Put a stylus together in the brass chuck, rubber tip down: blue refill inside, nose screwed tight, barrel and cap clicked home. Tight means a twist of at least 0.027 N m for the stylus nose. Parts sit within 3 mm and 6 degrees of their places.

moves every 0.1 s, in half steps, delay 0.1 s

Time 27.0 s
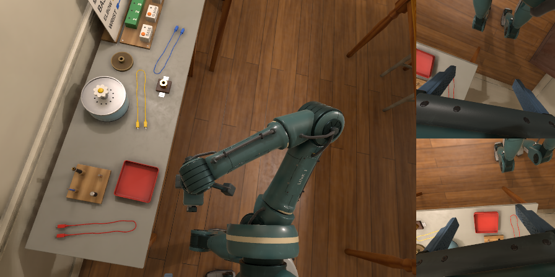C573 R510686267501600500499500400110e578628298 L496686194500600500500500400110e501613121

hold
B500499499
B501497497
B502494495
B503491492
B503488489
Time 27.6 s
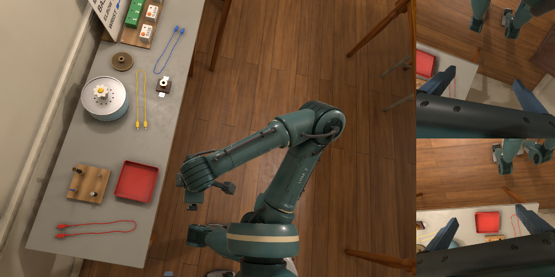C573 R511686268501600500498500400110e579628299 L496686195500600500499500400110e500613123

B504485487
B504482484
B505479482
B506476480
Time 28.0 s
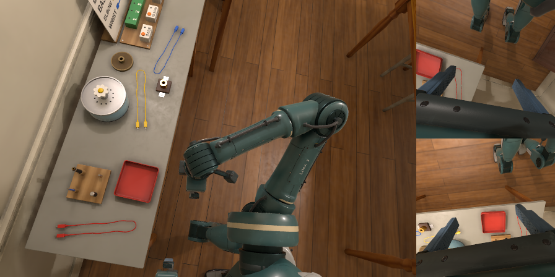C573 R513686277501600500494500400110e582628305 L495686204500600500495500400110e497613132

B507474478
B507472475
B507469473
B508467471
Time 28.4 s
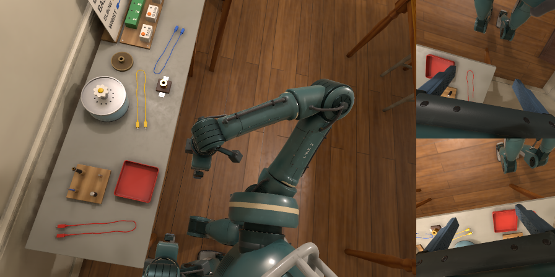C573 R517686291501600500488500401110e588628314 L494686220500600500489500401110e491613147

B508466470
B509465469
B509463467
B509462466
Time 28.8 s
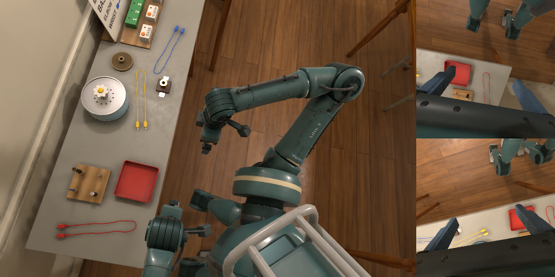C573 R525686312501600500478500403110e599628330 L495686244500600500479500402110e484613175

B509461466
B510460465
B510459464
B509460465
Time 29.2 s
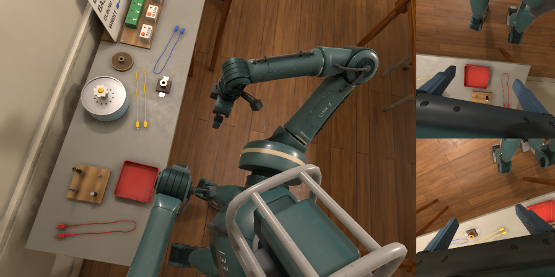C573 R535686333501600500468500405110e611628343 L499686268500600500469500405110e480613201

B509459464
B510460465
B510460465
B509461466
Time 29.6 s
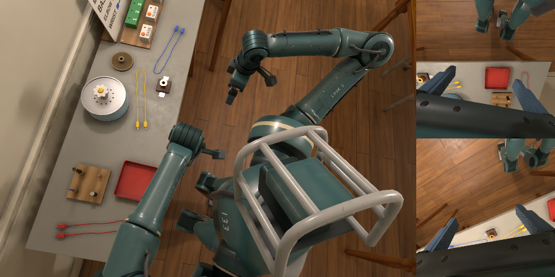C573 R547686350501600500459500409110e621628352 L504686289500600500460500408110e480613221

B509461466
B509463468
B509465469
B508466470
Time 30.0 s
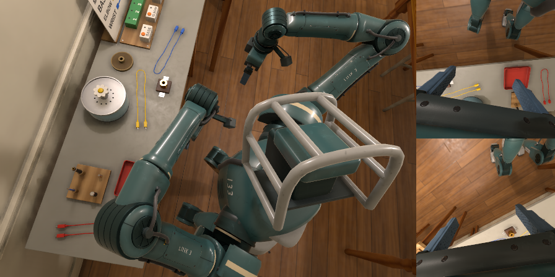C573 R562686370501600500449500414110e638628364 L513686314500600500450500413110e481613251

B508467472
B507470474
B507472475
B506475477
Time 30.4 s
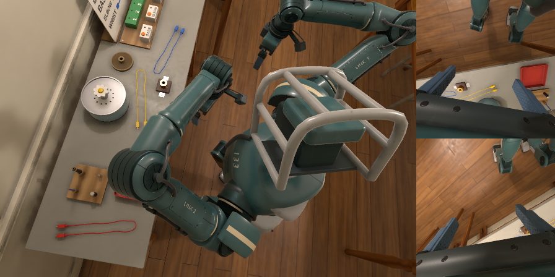C573 R575686384501600500442500418110e650628371 L522686332500600500443500418110e485613271

B506477480
B505480483
B505482485
B504485487
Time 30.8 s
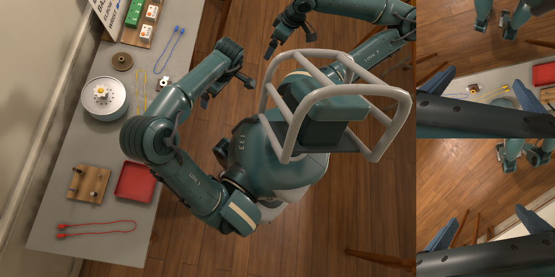C573 R585686392501600499437500422110e658628376 L528686344500600500438500421110e488613285

B503488489
B502492492
B502495495
hold
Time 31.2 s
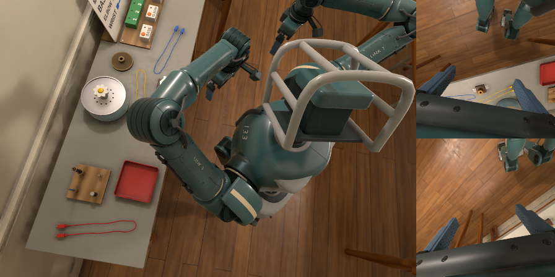C573 R590686396501600499435500424110e662628377 L532686349500600500436500423110e489613290

hold
hold
hold
hold
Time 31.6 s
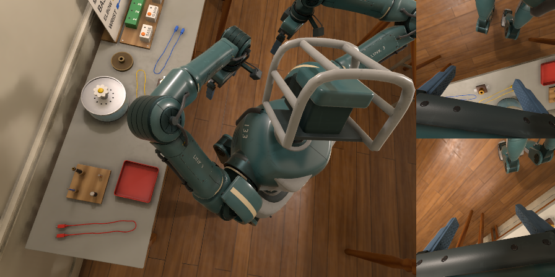C573 R590686397501600500435500424110e662628377 L532686350500600500436500423110e489613291

L481506490500498500460
L459510479500496500460
L432516464500496500460
L413522457500494500460e450514437
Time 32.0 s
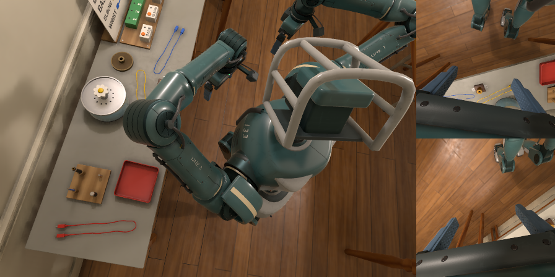C573 R590686397501600499435500424110e662628377 L526687347500600500437500422095e483615285

L404526451500494500460e449518429
L404524451500494500460e453522426
L404524451498492501460
L402524450499492503500
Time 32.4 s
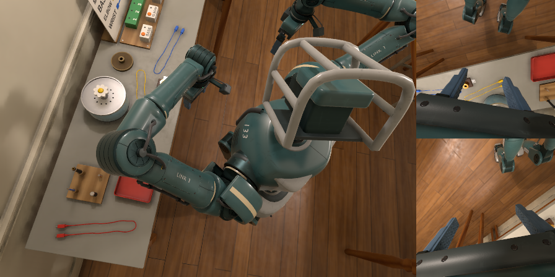C573 R590686397501600499435500424110e662628377 L509692338501600500440501420063e475618273

L402524450501492502500
L404524449500494500500e472534425
L404526449498494501500e479534429
L402524452499492503500e483536434
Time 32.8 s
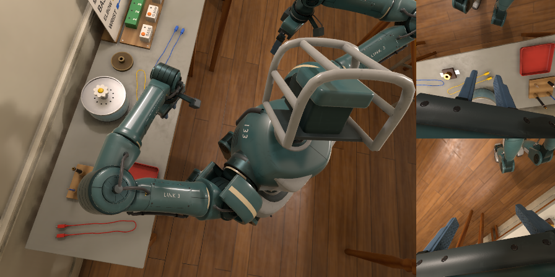C573 R590686397501600499435500424110e662628377 L485698325501600500445501416032e466628253

L402524450499492503500e486540435
L402524452501494502500e484550438
L402524450500494500500e484558442
L402524450500492500500e489554451
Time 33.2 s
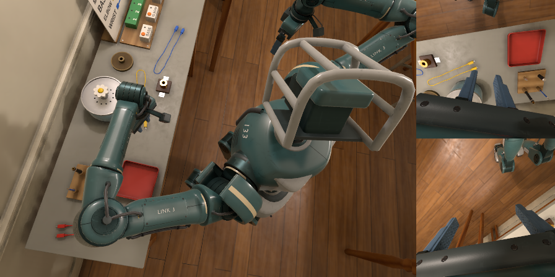C573 R590686397501600499435500424110e662628377 L465704315500600501449501414032e463639239

L404524451499492503500e492554454
L404524451499492503500
L402524450500492500500
L402524450500494500500
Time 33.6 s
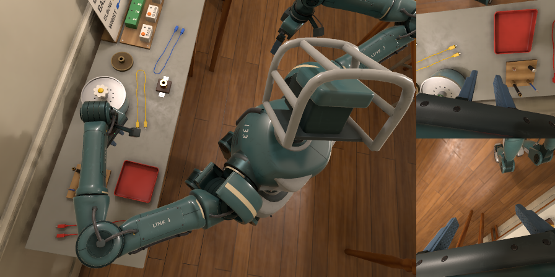C573 R590686397501600499435500424110e662628377 L444709304500600500454500411032e462648231

L404524449499494503500
L404524451499492503500
L402524452501492502500
L406526455500494500500
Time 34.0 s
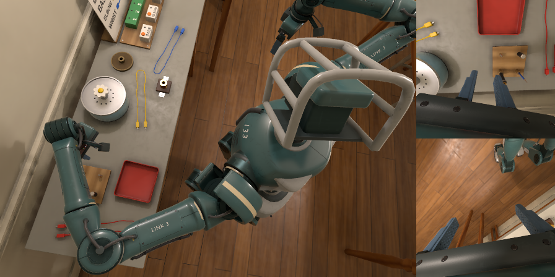C573 R590686397501600500435500424110e662628377 L424714293500600500459500409032e461653229

L420538460500494500500
L439550471501494502500
L462546484501494502500
L483534493
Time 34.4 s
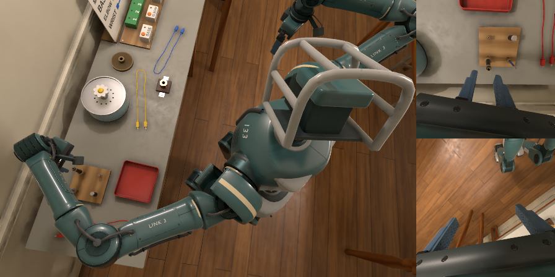C573 R590686397501600500435500424110e662628377 L408723285501600500463500407032e459657232

L496520501
L501512502
hold
hold
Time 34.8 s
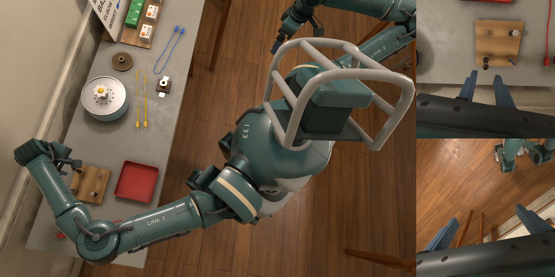C573 R590686397501600500435500424110e662628377 L407727285500600500464500407032e459658232

hold
L508516499
L514536497
L512554498
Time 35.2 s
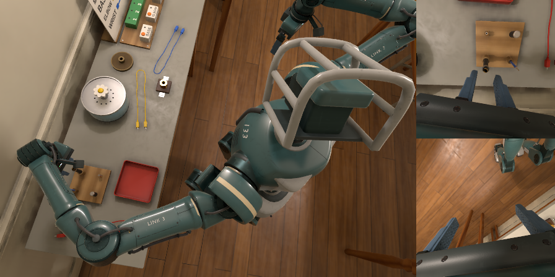C573 R590686397501600500435500424110e662628377 L409731285500600500464500407032e459659231

L504558501e496528501
L503548501
L500532500
L500518500
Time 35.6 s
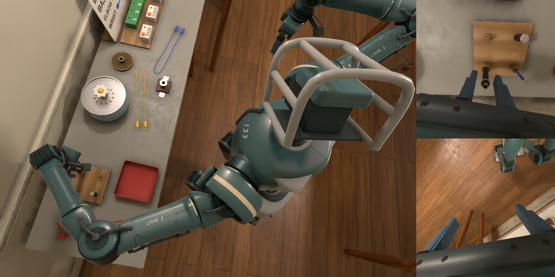C573 R590686397501600499435500424110e662628377 L409740285500600500464500407032e458663232

L500510500
L500504500
hold
hold
L500500500500498500468
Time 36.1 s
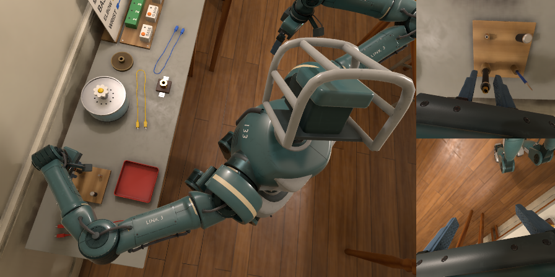C573 R590686397501600500435500424110e662628377 L409742285500600500464500407032e458664232

hold
hold
hold
hold
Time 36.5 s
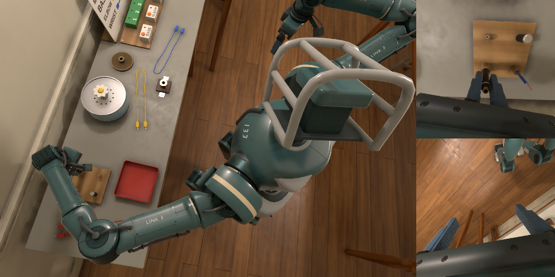C573 R590686397501600500435500424110e662628377 L409742285500600500465500406015e458664232

hold
L500488500
L500468500
L500438500
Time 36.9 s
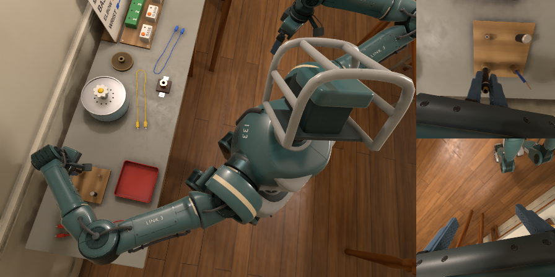C573 R590686397501600500435500424110e662628377 L409739285500600500465500406014e458663231

L502412499
L506396504
L514394516
L528410537
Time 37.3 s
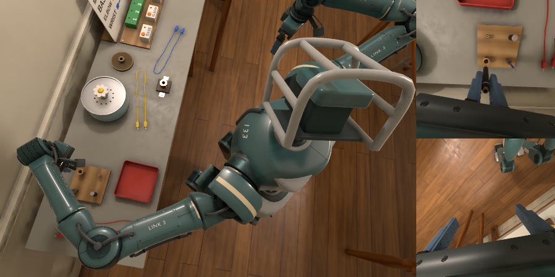C573 R590686397501600500435500424110e662628377 L411719286500600501465500406014e460658229

L545432561e498466524
L557460577
L562482586
L565496589
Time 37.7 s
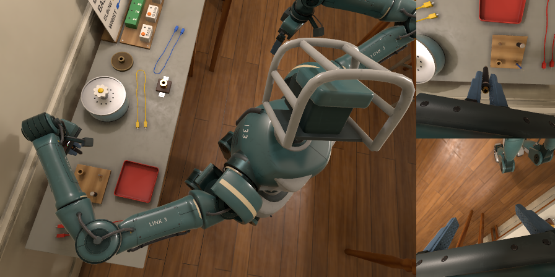C573 R590686397501600500435500424110e662628377 L422709301500600500465500406014e459652236

L565500589
L565500589e492480560
L565502589e494480566
L566500591e496482573
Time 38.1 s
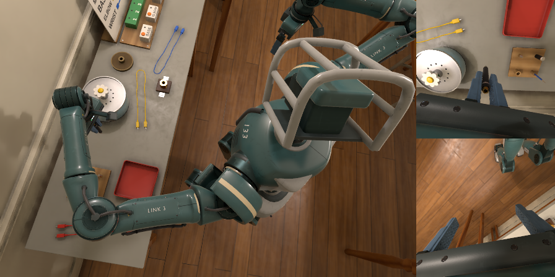C573 R590686397501600500435500424110e662628377 L434709318500600500465500406014e457650245

L564500590
L564500590
L565500587
L565500587
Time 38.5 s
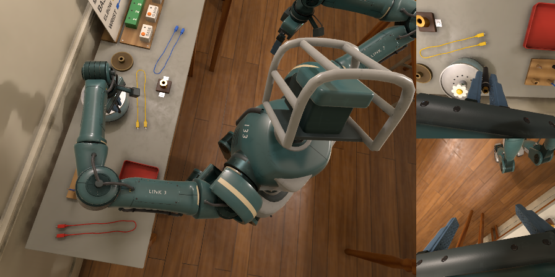C573 R590686397501600500435500424110e662628377 L448709337500600500465500406014e457647261

L565500589e518490587
L565500589500502500500e525490589
L565500589e529496589
L567502589e533502588
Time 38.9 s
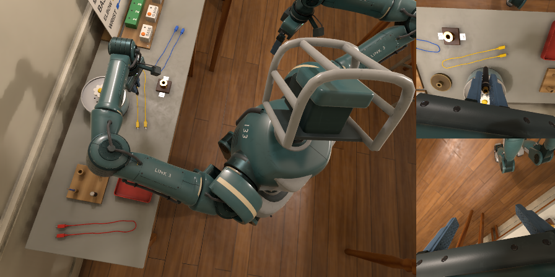C573 R590686397501600500435500424110e662628377 L462709356500600499464499407014e461645279

L565502587e539504586
L564514586
L560534581
L546556564
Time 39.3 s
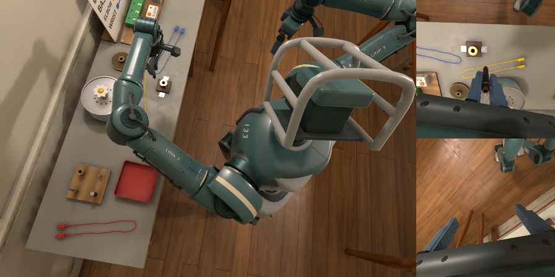C573 R590686397501600500435500424110e662627377 L477712377500600499464499407014e471648303

L530572543
L514570523
L503552509
L501530502
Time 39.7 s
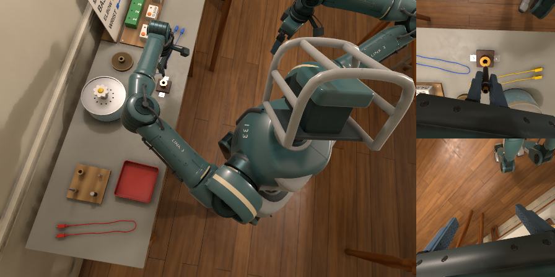C573 R590686397501600500435500424110e662627377 L481726383500600500464500407014e475656310

L499516498
L499508498
hold
hold
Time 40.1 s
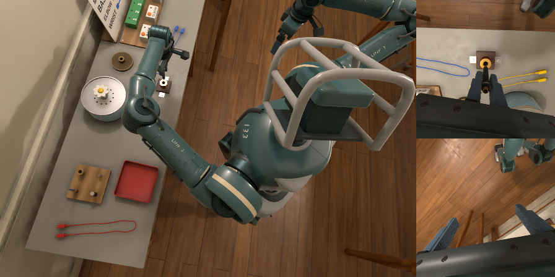C573 R590686397501600500435500424110e662627377 L481728383500600500464500407014e474657310

hold
L496518501
L492538501
L494550500
L496550501
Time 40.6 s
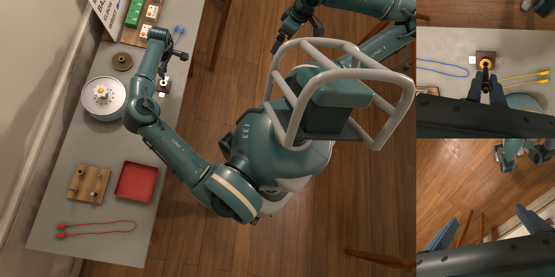C573 R590686397501600500435500424110e662627377 L480733383500600500464500407014e474661310

L498540501
L500530500
L500528500
L500530500
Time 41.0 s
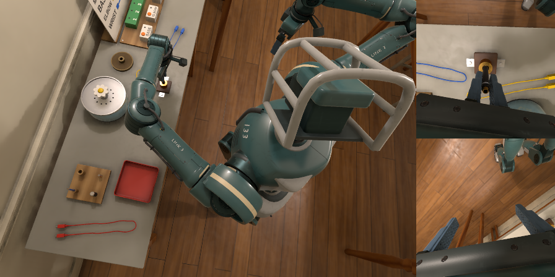C573 R590686396501600500435500424110e662627377 L480740383500600500464500407014e475665311

L500528500
hold
hold
L500506500
L500498500
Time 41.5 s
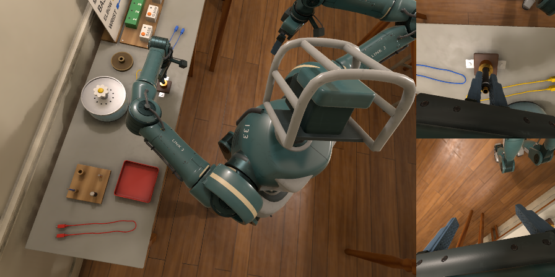C573 R590686396501600500435500424110e662627377 L480742383500600500464500407014e475666312

L500496500
hold
hold
L500496500500500500517
hold
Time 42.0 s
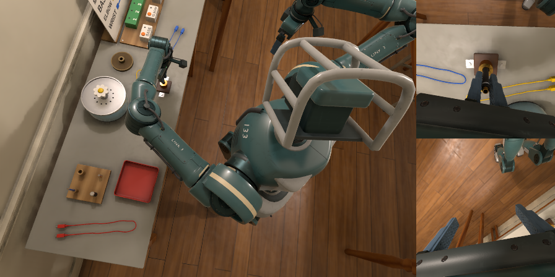C573 R590686397501600499435500424110e662627377 L480742383500600500464500407014e475666311

hold
hold
hold
hold
L499490498
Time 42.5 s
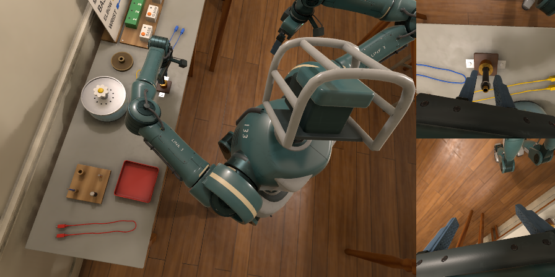C573 R590686397501600500435500424110e662627377 L480742383500600500464500407031e475665311

L500468500e501474496
L499442496
L493420487
L480420469500498500500
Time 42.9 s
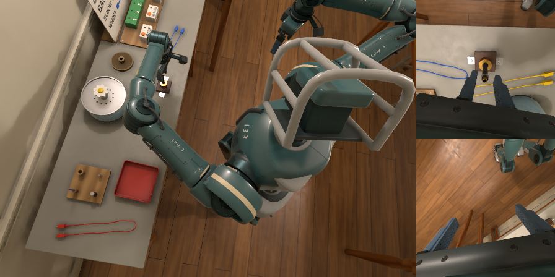C573 R590686397501600499435500424110e662628377 L479731382500600500464500407031e474658309

L465442442
L451470422500496500500
L442490412
L440500409499496498500
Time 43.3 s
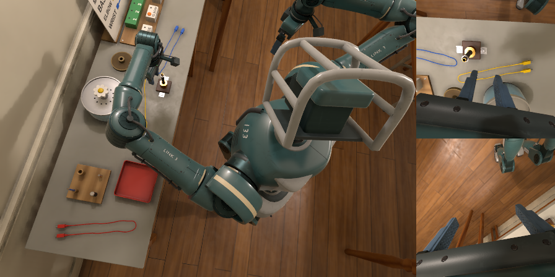C573 R590686397501600499435500424110e662628377 L470722367499600501466500406031e464652294

L440502407e464488411
L440500407498498501500
L442500408498496501500
L441500406
